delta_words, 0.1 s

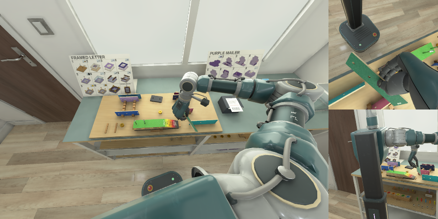R 120 536 313, 42 89 18, -71 45 -55, 0, tips 15 40 124, 20 56 125, 4 53 125, -13 50 121, -27 51 109. Base. Head -18 56. Camera 1467, 0 83 56, 100 0 0

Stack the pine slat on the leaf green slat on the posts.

R left 25 away 1 tipaway 2 cw 12 tipright 6t500514495i500492497m500496498r500499500l499501500 B500500500
